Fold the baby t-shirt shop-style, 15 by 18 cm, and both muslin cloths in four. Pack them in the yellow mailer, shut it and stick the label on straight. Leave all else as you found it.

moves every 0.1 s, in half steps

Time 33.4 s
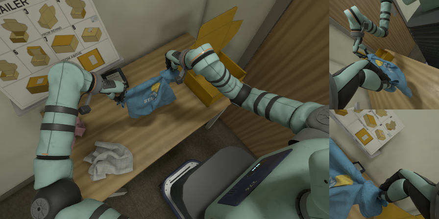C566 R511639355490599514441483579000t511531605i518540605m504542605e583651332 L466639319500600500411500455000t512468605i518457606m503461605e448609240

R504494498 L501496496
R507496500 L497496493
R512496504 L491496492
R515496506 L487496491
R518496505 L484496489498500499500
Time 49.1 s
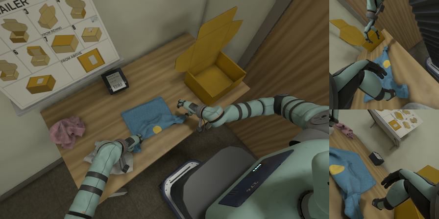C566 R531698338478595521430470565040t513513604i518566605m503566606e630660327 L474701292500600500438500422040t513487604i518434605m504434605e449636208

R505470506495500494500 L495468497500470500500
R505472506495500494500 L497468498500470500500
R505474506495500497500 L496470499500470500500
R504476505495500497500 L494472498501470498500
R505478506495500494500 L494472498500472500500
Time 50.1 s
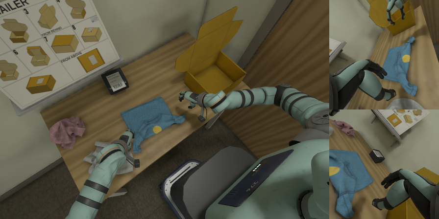C566 R532687341489599510428485568040t513513604i518566605m503566606e628654334 L470688293500600500490500400040t513487604i518434605m504434605e447631200

R504484508493500495500 L493482503500470500500
R502484508495500494500 L493484503500470500500
R502488508495500494500 L492484504502470501500
R502488508496500495500 L492488504502470501500
R502488511496500495500 L494488505500472500500
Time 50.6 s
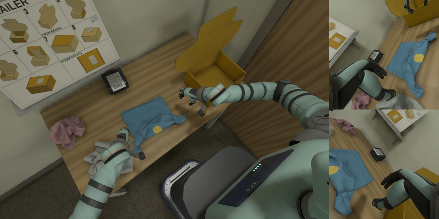C566 R533684344494600505427492568040t513513604i518566605m503566606e626651337 L467684294500600500519500402040t513487604i518434605m504434605e448633200

R502492511493500495500 L494490505500472500500
R502494508493500495500 L493492507500470500500
R502494508495500494500 L493494507500470500500
R502494508496500495500 L494494505500478500500
R501496506 L495496504500484500500
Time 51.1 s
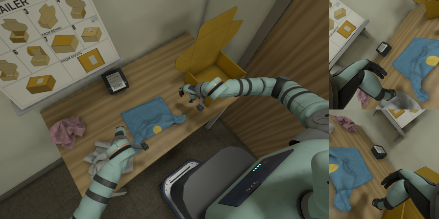C566 R533683347499600500427499568040t513513604i518566605m503566606e624648340 L465683296501600500542500409040t513487604i518434605m504434605e449637204

R502498501498500499500
L501496498
R501496498
hold
R498498499 L503498499
R491504496500504500500 L506506509499498502500
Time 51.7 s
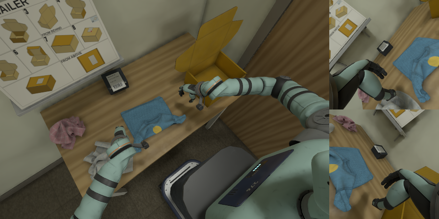C566 R533683347500600500427500568040t513513604i518566605m503566606e624648340 L465683296501600500544500410040t513487604i518434605m504434605e449637205

R481514492500506500500 L512514521499496502500
R471524489500506500500 L519522533500496500500
R463532484500508500500 L524532539500496500500
R461534483502510501500e454524485 L526536540502494501500
R464536485502510501500e457520485 L523536538502494501500
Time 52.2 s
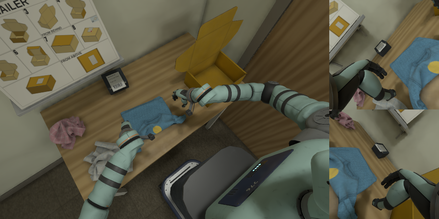C566 R524691344500600500432500573040t513513604i518566605m503566606e614654336 L469691305500600500548500412040t513487604i518434605m504434605e454645215

R469538488502510501500e461520483 L520538534502494501500
R472538488500510500500 L518538530502494501500
R476540488500510500500 L516540523500496500500
R481540492502512501500 L513542519500496500500
R487542494502510501500 L511542515502494501500
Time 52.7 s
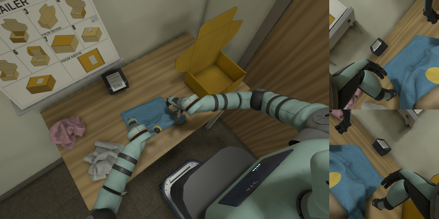C566 R516703341500600500440500580040t513513604i518566605m503566606e605659331 L473703314500600500553500415040t513487604i518434605m504434605e461652223

R491542496500510500500 L508542510502494501500
R495544497500508500500 L505544503500496500500
R499546497 L503546499500498500500e514510507
R501548498 L501550498e513510506
R501546498 L501548498e515512506
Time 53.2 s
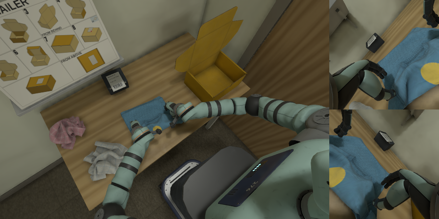C566 R515715340500600500444500583040t513513604i518566605m503566606e602662326 L474715315500600500555500417040t513487604i518434605m504434605e466657226

R501538498 L501540498e514512505
R503526499 L501526498e511508505
R503512499 L501512498e505504503
Le501500503
L501498498
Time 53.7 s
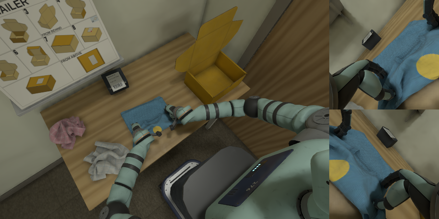C566 R515723340500600500444500583040t513513604i518566605m503566606e601663325 L474724315500600500555500417040t513487604i518434605m504434605e468658226

hold
R501498498
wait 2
Rt500502500i500498500m500497500 Lt500498500i500502500m500502500
Rt500505500i500495500m500494500 Lt500495500i500505500m500505500
Ri500495500
Rt499504500i500495500m500494500 Lt500496500i500504500m500504500
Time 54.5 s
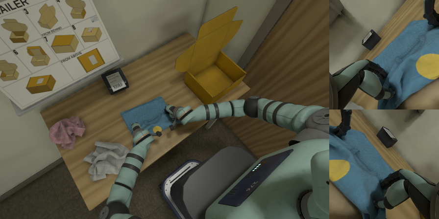C566 R515723340500600500444500583032t513517604i518562605m503561606e601663325 L474724315500600500555500417033t513484604i518438605m504438605e468658226

Rt499504500i500495500m500494500 Lt500496500i500504500m500504500
Rt500504500i500495500m500494500 Li500504500m500504500
Rt500504500i500495500m500494500 Lt500496500i500504500m500504500
Rt500504500i500495500m500494500 Lt500496500i500504500m500504500
Rt500504500i500495500m500494500 Lt500496500i500504500m500504500
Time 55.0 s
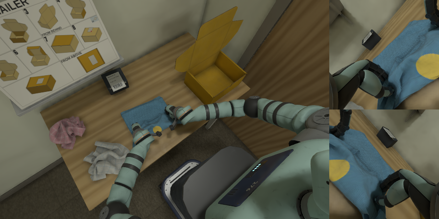C566 R515723340500600500444500583021t513521604i518556605m503554606e601663325 L474724315500600500555500417024t513480604i518443605m504443605e468658226

Rt500504500i500494500m500494500 Lt500496500i500504500m500504500
Rt500504500i500494500m500494500 Lt500496500i500504500m500504500
Rt500505500i500494500m500494500 Lt499496500i500504500m500504500
Rt500505500i500494500m500494500 Lt499495500i500504500m500504500
Rt500505500i500494500m500494499 Lt500495500i500504500m500504500
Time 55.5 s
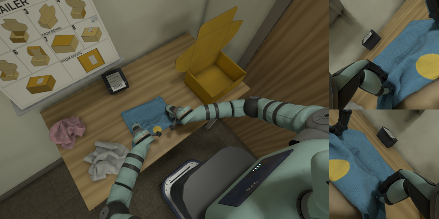C566 R515723340500600500444500583005t513528605i518547606m503544606e601663325 L474724315500600500555500417012t513474605i518449605m504449605e468658226

Rt500505500i500494499m500494499 Lt500495500i500505500m500504500
Rt500505500i500493498m500495499 Lt500495500i500505500m500505500
Rt500505500 Lt500495500i500505500m500505500
Rt500506500 Lt500494500i500506500m500505500
Rt500507499 Lt500493499i500506499m500505500
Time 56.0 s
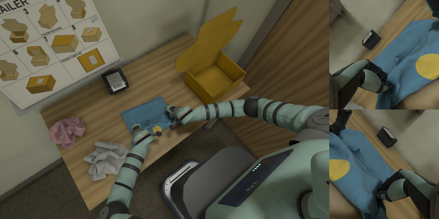C566 R515723340500600500444500583000t513532605i518540605m503539606e601663325 L474724315500600500555500417002t513470605i518454606m504455605e468658226

Rt500508499 Lt500492499i500507498m500505499
Rt500511497m500497498 Lt500495499i500507498m500506499
Rt502524489i498488494m501492495 Lt502482494i499511496m500506497
Rt505536478i497478488m502487492 Lt504467484i497521490m501511494
Rt507538473i496474484m502487491 Lt507455472i496529483m501515490
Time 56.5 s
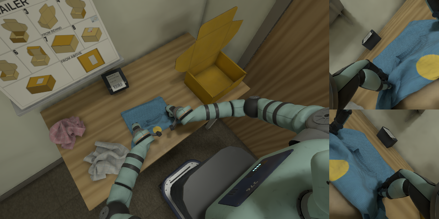C566 R515723340500600500444500583000t512540604i518541605m504537604e601663325 L474724315500600500555500417000t513469606i519457606m503458606e468658226

Rt507535475m502487492
Rt507533477 Li496529482
hold
Rm502489492
hold
hold
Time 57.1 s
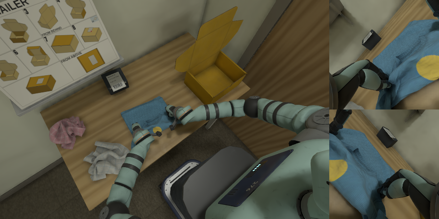C566 R515723340500600500444500583000t512544602i518539605m504534603e601663325 L474724315500600500555500417000t513467606i518457606m503460605e468658226

Rm501491494
Rt507527480i497479486
Ri497480487
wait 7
R501490498 L502492497
R502484497 L503484495
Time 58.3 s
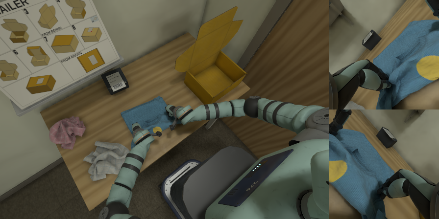C566 R515722340500600500444500583000t511547600i517536603m504532601e602663325 L474723315500600500555500417000t513467606i518457606m503460605e468658226

R506478495 L505476493
R507474493e507496507 L505472493500502500500
R508470491e507494507 L506470492
R507470493t502499501i500500499m499507502 L506470492
R507470493t502497502i500501499m499508502 L506470492500502500500
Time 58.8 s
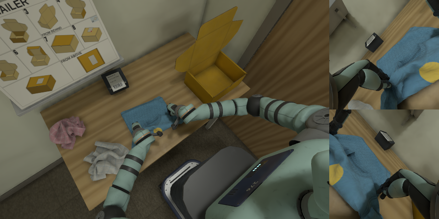C566 R517715339500600500444500583000t511546601i518537603m504533601e604663326 L475716313500600500555500416000t513467606i518457606m504460605e466657224

R506472492t501497503i501501499 L507470490
R506472492t501499501i500498498 L504470491500502500500
R507472493500498500500t500495503i501499500m498506504 L504470491500502500500
R506476495t499490503i501502501m498507504 L505474493
R503482495 L503482495
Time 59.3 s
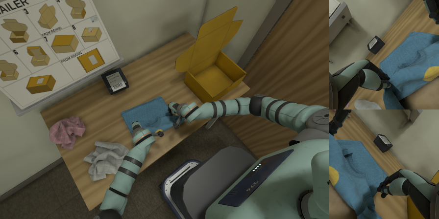C566 R518709337500600500444500583000t512546602i520541604m503536601e606663327 L476709311500600500553500415000t513467606i518457606m504460605e464656221

R502490497t498490503i500502501
hold
R501496498i501501501 L501496498
hold
Rt497490502
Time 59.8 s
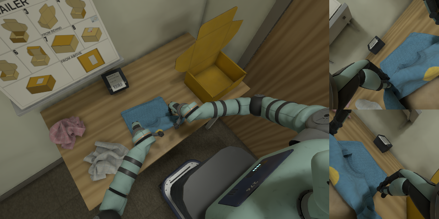C566 R518708337500600500444500583000t512545603i521542605m503536601e606663327 L476708311500600500553500415000t513467606i518457606m504460605e463655221

hold
Rm499506503
Rt497493502i500499500
Rt497494502
hold
Rt496493501
Ri501500500
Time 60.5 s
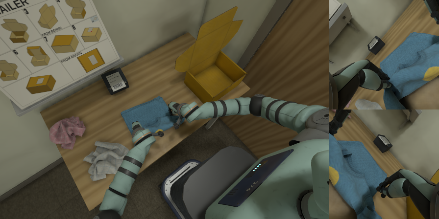C566 R518708337500600500444500583000t513545602i521541605m504536601e606663327 L476708311500600500553500415000t513467606i518457606m504460605e463655221

hold
Rt496493502i501501500m499506503
Rt496494502i500501500
hold
Ri501500500
R501498498500502500500t495488503i501505501m499511504
R499500497t495475504i502516503m499522505
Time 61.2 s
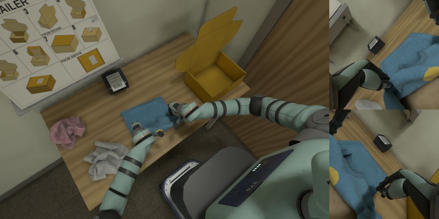C566 R518708337500600500444500583000t513544601i522542605m504537601e606663326 L476708311500600500553500415000t513467606i518457606m504460605e463655221

R498502496500504500500t496470503i501525501m499529504
R495502497500506500500t496470502i500521500m499521502
R495504497500506500500t499483500i498514499m501514500
R495504497500506500500t501492500i498506499
R496504495500506500500i498502500
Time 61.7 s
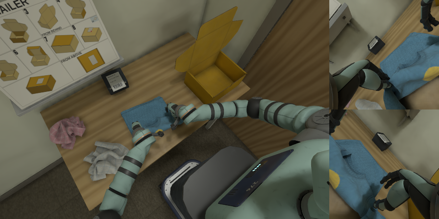C566 R516710336500600500449500586042t509512604i522567606m503566605e604664324 L476708311500600500553500415000t513467606i518457606m504460605e463655221

R496502495500506500500t502500500i497500500
R495502497500506500500t502500500
R495504497500506500500
R495504497500506500500i499500499
R496504495500506500500
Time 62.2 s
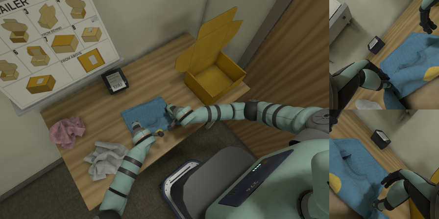C566 R515712336500600500453501588043t511511604i519567606m503567605e601665322 L476708311500600500553500415000t513467606i518457606m504460605e463655221

R496502495502506501500t501501500e490500498
R497502498502506501500t502501500i499500500m500499500
R497502498500506500500
hold
R499498497500502500500
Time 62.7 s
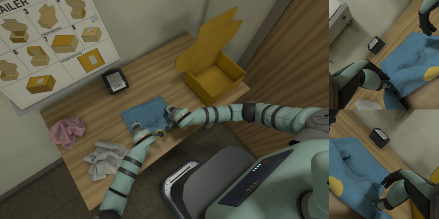C566 R514713335500600500458500591042t513512604i518567605m504566605e599666321 L476708311500600500553500415000t513467605i518457606m503459605e463655221

R501498498
hold
hold
R501502498
R501508498
R501516498
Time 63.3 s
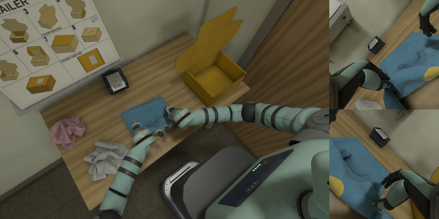C566 R514714335500600500458500591041t513512604i518567605m504566605e598666320 L476708311500600500553500415000t513467605i518457606m503459605e463655221

R503520499
R503520499
R501522498
R500522500
R500520500
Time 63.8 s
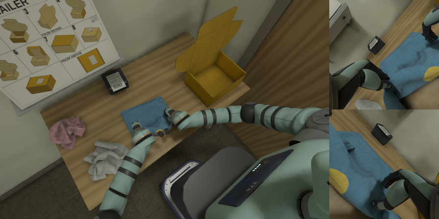C566 R514721335500600500458500591041t513512604i518567605m504566605e598666319 L476708311500600500553500415000t513467605i518457606m503459605e463655221

R501516498
R501510498
R503504499
hold
R501498498
hold
Rt499500500
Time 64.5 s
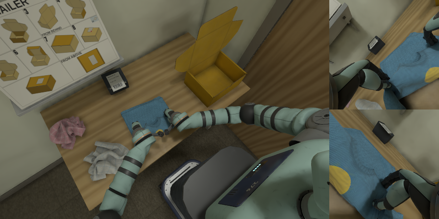C566 R514724335500600500458500591041t513512604i518567605m504566605e597667319 L476708311500600500553500415000t513467605i518457606m503459605e463655221

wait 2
Rt500505500i500495500m500496500
hold
Ri500495500m500496500
Rt500504500i500495500m500496500
Rt500504500i500495500m500496500
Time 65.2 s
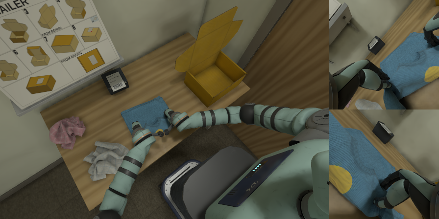C566 R514724335500600500458500591031t513517605i518560605m504561605e597667319 L476708311500600500553500415000t513467605i518457606m503459605e463655221

Rt500504500i500495500m500496500
Rt500504500i500495500m500496501
Rt500505500i500495500m500496501
Rt500505500i500495500m500496500
Rt500505500i500495500m500494500
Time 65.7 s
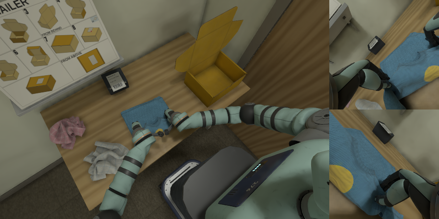C566 R514724335500600500458500591019t513522605i518553605m504555605e597667319 L476708311500600500553500415000t513467605i518457606m503459605e463655221

Rt500505500i500495500m500494500
Rt500505500i500494500m500495500
Rt500505500i500494500m500494500
Rt500506500i500494500m500494500
Rt500506500i500493500m500494500
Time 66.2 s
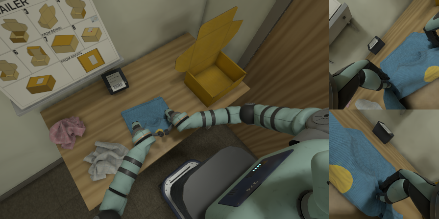C566 R514724335500600500458500591006t513528605i518547606m504547606e597667319 L476708311500600500553500415000t513467605i518457606m503459605e463655221

Rt500506500i500493499m500494500
Rt500506499i500493498m500494499
Rt500508499m500494499
Rt500511497i499492497m500496498
Rt502526489i497483492m501492495
Rt505539477i495474485m501486491
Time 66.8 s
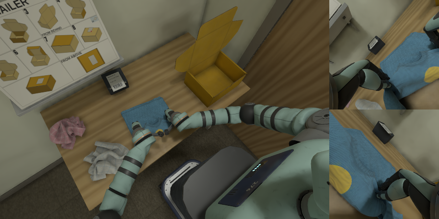C566 R514724335500600500458500591000t513531606i519543606m504543606e597667319 L476708311500600500553500415000t513467605i518457606m503459605e463655221

Rt506542473i495471482m501484490
hold
hold
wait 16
R503492499 L503496499500502500500
R504484498502498501500
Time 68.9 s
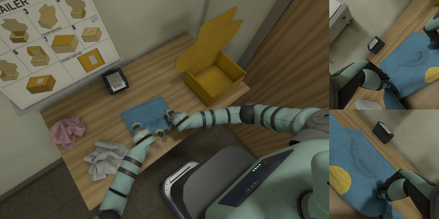C566 R514723335500600500458500591000t511533605i518540605m504542606e597667319 L476708311500600500553500415000t513467605i518457606m503459605e463655221

R504476498501496503500e508494513 L501492498
R504470498499496502500 L501490498
R504468498500496500500 L502490501502502501500
R504468498 L502488501
R504468498500496500500 L501486498500502500500
